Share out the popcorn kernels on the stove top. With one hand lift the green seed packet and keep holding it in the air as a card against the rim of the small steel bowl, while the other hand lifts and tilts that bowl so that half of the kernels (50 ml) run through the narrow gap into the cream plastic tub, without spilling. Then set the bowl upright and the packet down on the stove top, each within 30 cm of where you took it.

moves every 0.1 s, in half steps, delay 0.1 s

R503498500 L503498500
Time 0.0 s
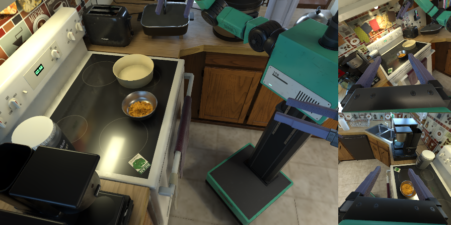C551 R497578409471553420407504536080e542609475 L559594329423519561564530571080e636647294

R503502500 L503504500
R504514501e500516500 L503516500e500516500
R504530501e500532500 L504530501e498532499
R503544500e500544500 L503544500e500544500
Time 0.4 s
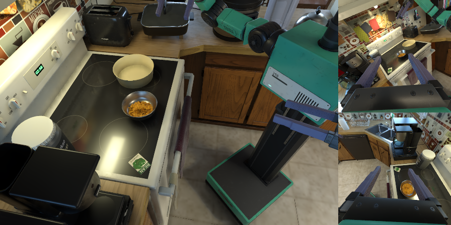C551 R497579409471553421407504536080e542611475 L559595329423519561564530571080e636649294

R503552500e500554500 L503552500e505552506
R503546500e500548500 L503548500e502548504
R504540501e500542500 L503540502e500542500
R504540501e500542500 L504540501e500540500
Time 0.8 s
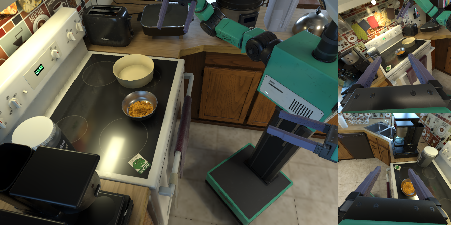C551 R497591409471553420407504536080e543621475 L559607329423519561564530571080e637659295

R503540500e500540500 L503540500e500540500
R503538500e500538500 L503538500e498540499
R503536500e500536500 L503536500e497538498
R503528500e500530500 L503530500e495532494
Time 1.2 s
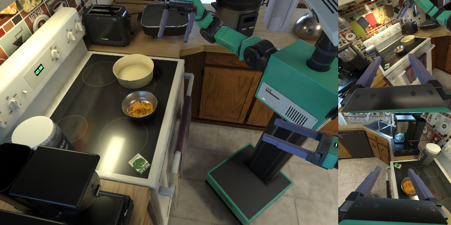C551 R497600409471553420407504536080e543630475 L559616329423519561564530571080e637668295

R503514500 L503516500e495518494
R504502501
L504498501
hold
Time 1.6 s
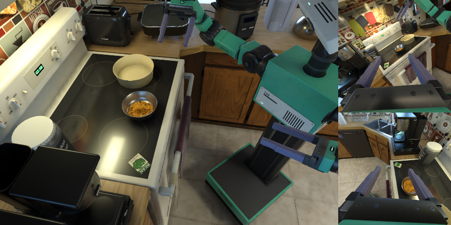C551 R497603409471553420407504536080e542634475 L559619329423519561564530571080e636673294

hold
hold
R501500498
R501504496501502498500
R499508492502504497500
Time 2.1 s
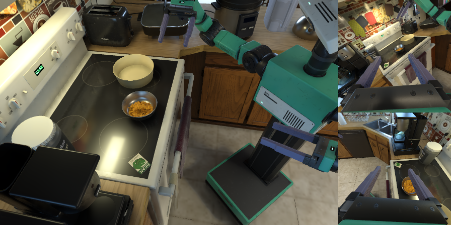C551 R497603409471553420407504536080e542634475 L559619329423519561564530571080e636672294

R497514488505508496500
R493520482506510495500
R490526477508512493500e489500494
R490532474509516492500e490500493
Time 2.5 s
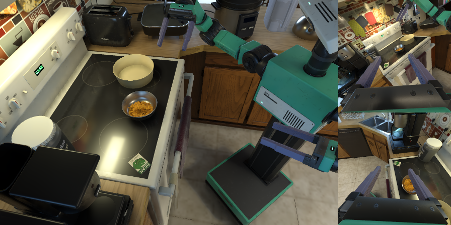C551 R495606406469557424409506541080e542634475 L559619329423519561564530571080e636672294

R488534473509518492500e494498495 Le500502500
R489540471512520491500e494496495 Le500502500
R489540471510522493500e496496495
R488542473511524496500e494496495 Le500500500
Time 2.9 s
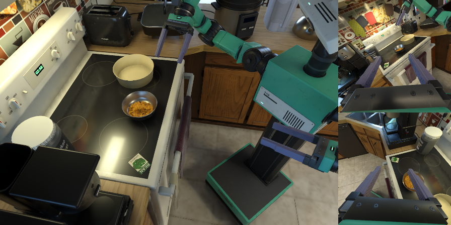C551 R492614400464565433416508553080e541633473 L559619329423519561564530571080e636673294

R488546473510526497500e496498495
R490544474508526499500e495496496 Le500502500
R490546477507524500500e496496495
R490542480506524502500e495496496 Le500502500
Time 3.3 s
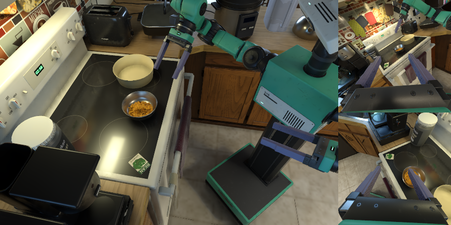C551 R489624394454571446428506569080e540632472 L559619329423519561564530571080e636673294

R492542481505524504500e496498495
R494538485504522505500e498498496
R495538486502520504500e498494499 Le499500502
R497532488501518506500e501496498
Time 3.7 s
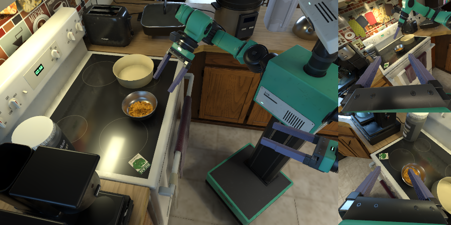C551 R487632390445571457440502580080e539631471 L559619329423519561564530571080e636672294

R497528490500516507500e501500498
R499528492498514506500e503500500
R500524493496512505500e503500500
R502518494496510505500e503500500
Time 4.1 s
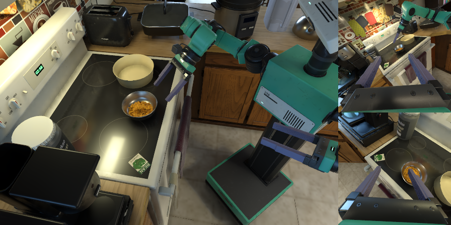C551 R485640388436568465452499588080e539631471 L559619329423519561564530571080e636673294

R504514495496508505500e501500498
R504512495496506505500e501500498
R502508497498504503500e501500498
R503504500e501500498
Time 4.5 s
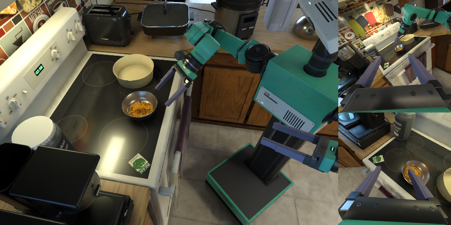C551 R485644386431565468458500591080e539630472 L559619329423519561564530571080e636673294

Re500500500
hold
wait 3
R504498501
hold
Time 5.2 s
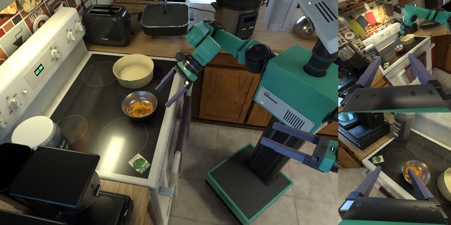C551 R485645386431565468458500591080e539630472 L559619329423519561564530571080e636673294

hold
R503498500500502500500
R496504492500508500500
R487510480500514500500
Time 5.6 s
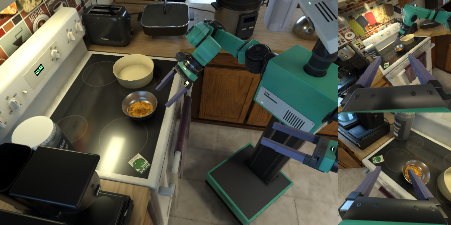C551 R486645386431565468459500591080e539630472 L560619329423519561564530571080e636673294

R478522463500522500500
R471530450500530500500
R468536443500536500500
R468536443502538501500
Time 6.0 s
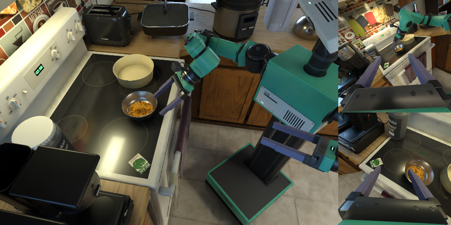C551 R482649380428565477471501596080e528636458 L560619329423519561564530571080e636673294

R469536441500538503500
R469536441499538502500e474498392
R469536441500538500500e484482397
R468536443500536500500e492474398
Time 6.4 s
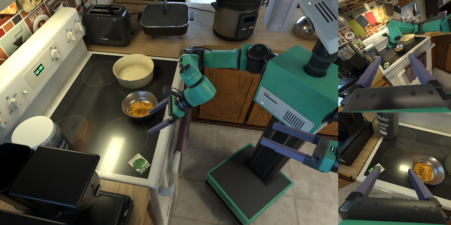C551 R473658366425566501502500600080e519639435 L559619329423519561564530571080e636673294

R468538443499536502500e503472394
R469536446500536503500e514478390
R473542449499532502500e523484394
R479552459499526502500e530490405
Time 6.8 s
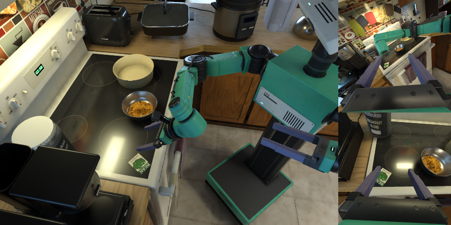C551 R466666353428565523530499595080e520634411 L559619329423519561564530571080e636672294

R485562471499518502500e533498424
R487566480497512500500e530506438
R491556488497508500500e528510451 Le499500502
R493540492497506500500e524508463 L500498503
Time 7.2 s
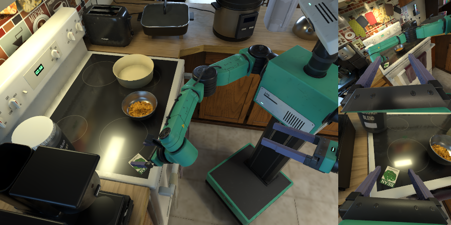C551 R463680345432565534545499589080e527633394 L560619329423519561564530571080e636673293

R500522497e515504481
hold
hold
R499498504500500500500
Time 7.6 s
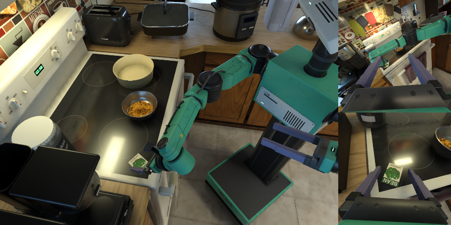C551 R462685344433565536547500588080e530634389 L560619329423519561564530571080e636673294

hold
hold
hold
hold
hold
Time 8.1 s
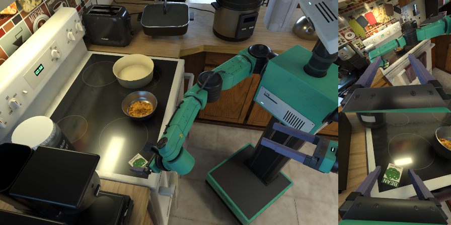C551 R461685344433565536547500588080e530634389 L560619329423519561564530571080e636673294

R501498506
hold
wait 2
R496506505
R492514507500498500500
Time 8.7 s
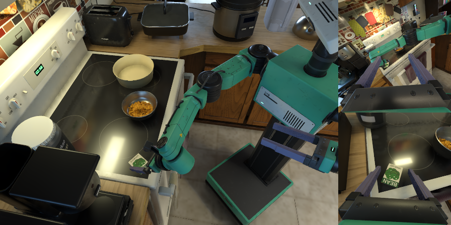C551 R461685344433565536547500588080e529634389 L560619329423519561564530571080e636673294

R492524507
R492530507500498500500
R495526504
R500518503
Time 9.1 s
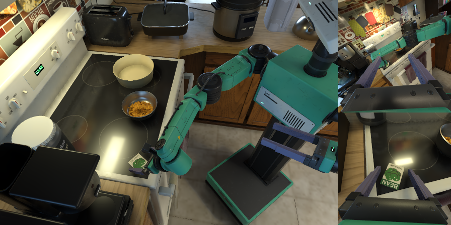C551 R459690345433565535546500589080e530637389 L560619329423519561564530571080e636673294

R503508502
hold
R502506504
hold
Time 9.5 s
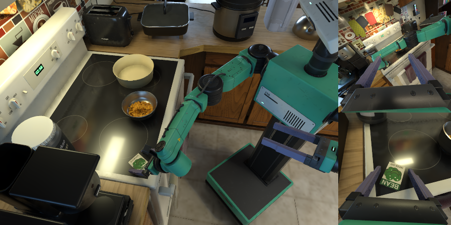C551 R459692345432565535546500589080e530638388 L560619329423519561564530571080e636673294

hold
R502502504
R502500504498500499470
hold
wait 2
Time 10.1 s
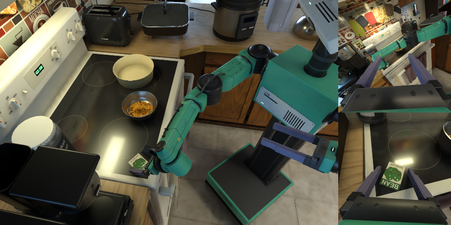C551 R459692345432565535546500589063e530638389 L560619329423519561564530571080e636673294

hold
hold
R500488503498498499495
R502476504498496499500
R501460508500492500500
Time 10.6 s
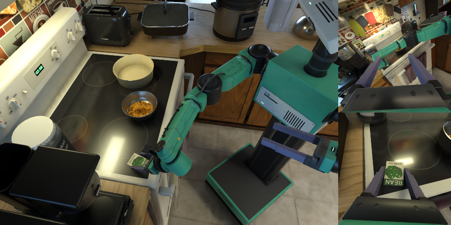C551 R459691345432565535546500589054e529637389 L560619329423519561564530571080e636673294

R502454514500488500500
R503462522500482500500
R504478528500474500500
R501492531500468500500
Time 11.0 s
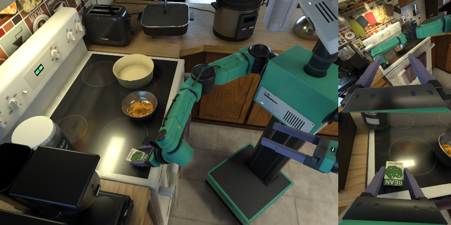C551 R459683347429565528537500593054e524633400 L560619329423519561564530571080e636673294

R503500532500464500500
R506502532502464501500
R506502532502464501500
R505512526501468498500
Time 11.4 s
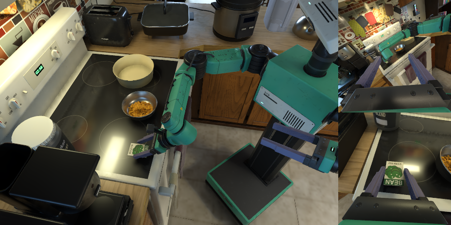C551 R460682354424564509511500599054e518632419 L559619329423519561564530571080e636673294

R504524521501476498500
R503534512500486500500
R502536504
R502528501500498500500
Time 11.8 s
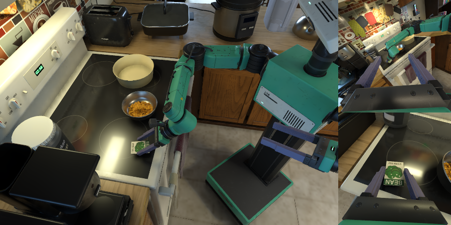C551 R460687358424564495493500600054e518633431 L560619329423519561564530571080e636673294

R502516501500498500526
hold
hold
hold
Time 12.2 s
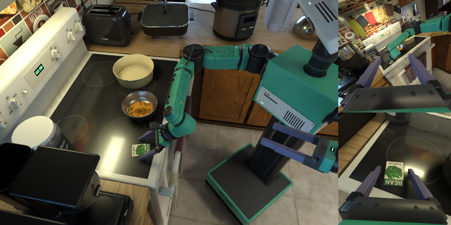C551 R460692358424564494492500600080e519635431 L559619329423519561564530571080e636673294

hold
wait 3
R503498500
hold
hold
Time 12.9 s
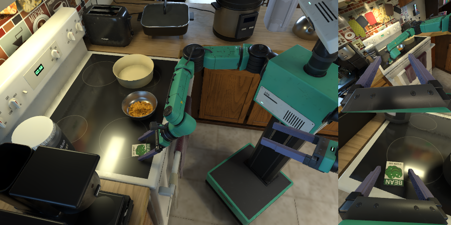C551 R461691358424564494492500600080e519635431 L559619329423519561564530571080e636673294

hold
R509490502 L488508506500496497500
R518478503 L470520512501492496500
R525460507 L450536519502486491500
R528442509500502500494 L431550525503480487500
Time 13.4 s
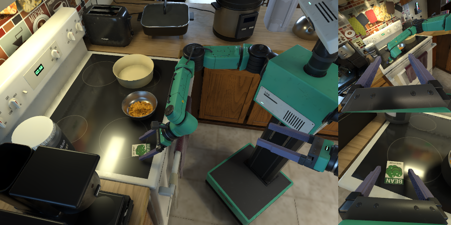C551 R462689358424564494492500600080e519634432 L556621330422520559562528573080e636673294

R521426519501504498500 L418556528502476484500
R507418530504506498472 L415560528503476482500
R492428550504508498500 L415560528503474482500e456498501
R482446569505512496484 L415560528502474484500e444502510
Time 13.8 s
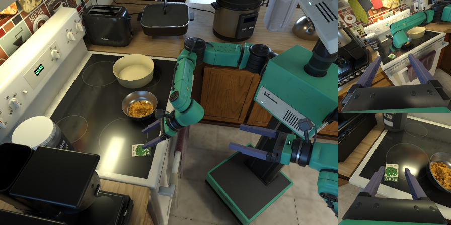C551 R466675362424565496494499600052e519629436 L539633336416529547553520582080e632672294

R472470592508516496500 L414560530502474484500
R468490607509518495500 L415562528503474482500
R467498611509518495500 L417562529503474482500
R467498611511520496500 L417560529502476484500
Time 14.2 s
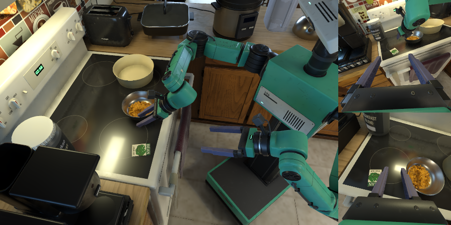C551 R461668377426567505502495600036e522627446 L522645341413537534541513590080e619672297

R470498611511520496500 L418560528502476484500
R471498609509518495500 L419560526503474482500
R470498611509518495500 L419560526503474482500
R470498611511520496500 L418560528504474485500
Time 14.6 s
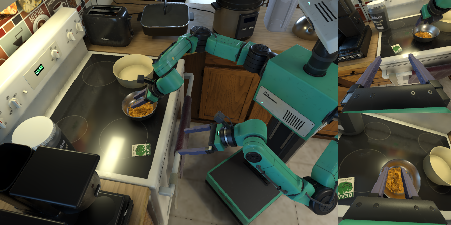C551 R453668404431569522517487598036e527628456 L501660348415549517523505597080e604671306

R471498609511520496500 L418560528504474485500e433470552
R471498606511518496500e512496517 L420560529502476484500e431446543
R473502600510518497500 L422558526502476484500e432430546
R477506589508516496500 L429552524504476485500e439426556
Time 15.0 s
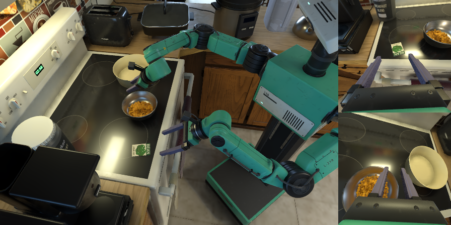C551 R446668428438570536530478593036e530629462 L483674355420560503505501600080e589664317

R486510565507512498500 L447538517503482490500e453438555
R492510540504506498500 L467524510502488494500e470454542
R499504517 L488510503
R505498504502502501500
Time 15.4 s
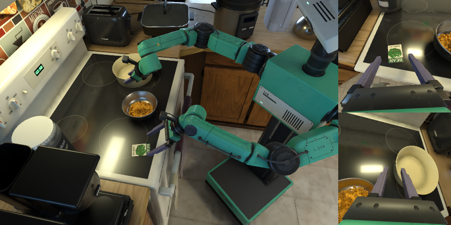C551 R442671443443569544537474589036e531629463 L470684359426567494492500600080e579651327

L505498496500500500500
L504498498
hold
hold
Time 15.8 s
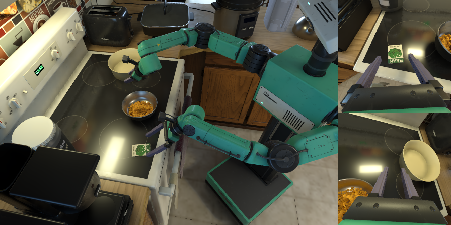C551 R442671444443569545538473588036e531629463 L470684359426567494491500600080e578651328

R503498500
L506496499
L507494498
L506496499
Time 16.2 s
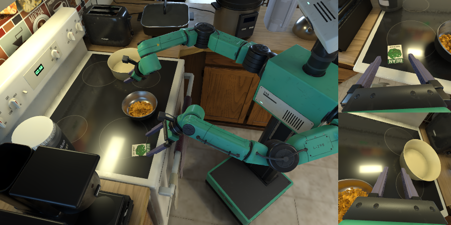C551 R442671444443569545538473588036e531629463 L470684359426567494491500600080e578651328

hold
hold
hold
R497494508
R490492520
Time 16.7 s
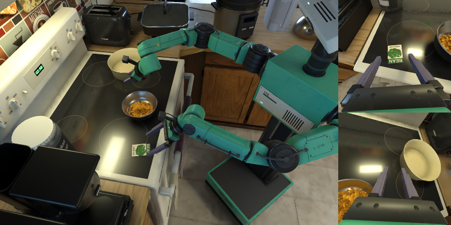C551 R442671444443569545538473588036e531629463 L470684359426567494491500600080e578651328

R480492535
R471492548
R467500553
R468508551
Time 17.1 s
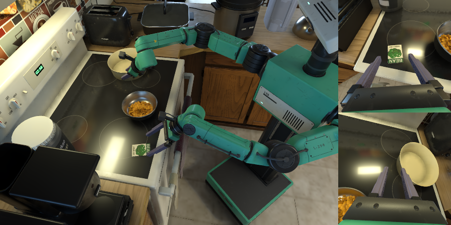C551 R437670451444569545538473588036e532630464 L470684359426567494491500600080e578651328

R477508540 L504498498
R486506525
R494502511
hold
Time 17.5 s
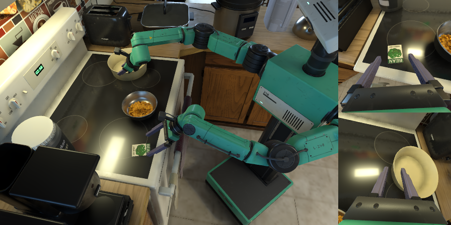C551 R431672460444569545538473588036e531630463 L470684359426567494491500600080e579651328

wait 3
R504496498
hold
R504496498
hold
hold
R500502503 L500506500500500500492
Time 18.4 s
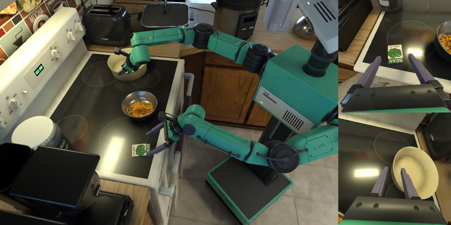C551 R431672460443569545538473588036e531630463 L470684359426567494491500600080e578651328

R496508505 L494516501
R490516510 L489526501e495490516
R485524516 L489532501e495488516
R481526518 L494526498e497490510
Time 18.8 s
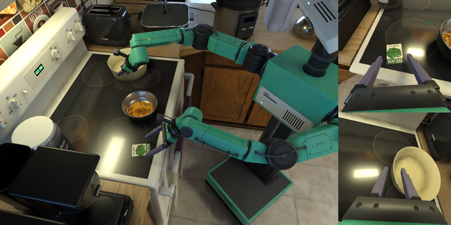C551 R429675462444569545538473588036e530630462 L468688359426567493491500600072e578650330

R482524517 L500518500500502500500e501496506
R489516511 L503508500e498496506
R495508506
R499502504
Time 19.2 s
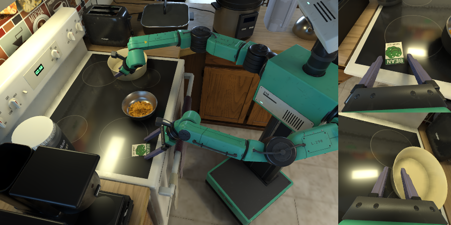C551 R425680465444569545538473588036e528631459 L467692359426567494492500600072e577649331

hold
hold
R503498500500500500464 L506498499500500500478
hold
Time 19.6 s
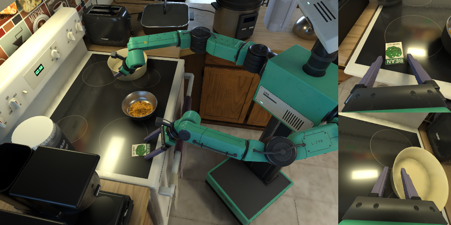C551 R424681465444569545538473588036e528632458 L467692359426567494492500600072e577649331

hold
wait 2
L503498500500500500495
R506496499
hold
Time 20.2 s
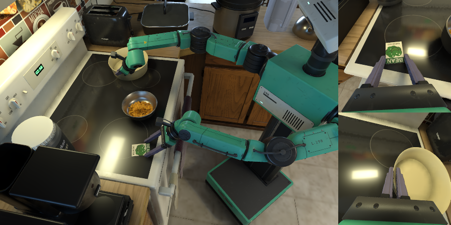C551 R424681465444569545538473589007e528632458 L467692359426567494492500600054e577649331

hold
R503482500 L509488495
R503466500 L517476491
R505442496 L528460486499500502500e509484459
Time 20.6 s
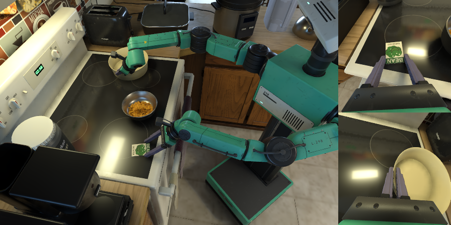C551 R424681465444569545538473589007e528631459 L467692359426567494492500600054e577649330

R509424492502498501500 L540448480499502502500
R515422474500496500500 L554444473499502502500
R521430453500494500500 L564446466497502500500
R528448428500488500500 L576452457497502500500
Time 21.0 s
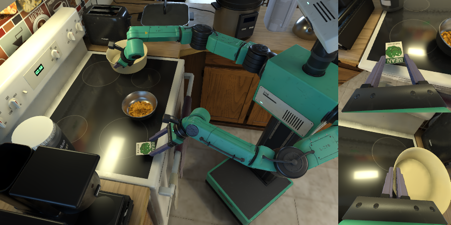C551 R425668464443569544537473589007e529628460 L473683356425566494493501600054e581646318

R534468410500486500500 L584458453497502500500
R538484401500484500500 L586460450496502502500
R540496395500484500500 L588458451496502502500
R542500393500484500500 L588458451496502502500
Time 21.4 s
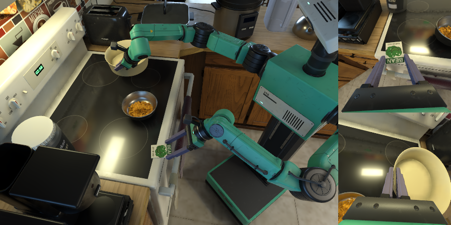C551 R432659445439569538528474592007e530627460 L492672345424564494495503600054e591645301

R540500392498482499500e489490481 L588458451496502499500
R540500392500482497500e487486475 L588460451496504499500
R542498393501482498500 L588460451496504502500
R543498392500482500500 L589458450496502502500
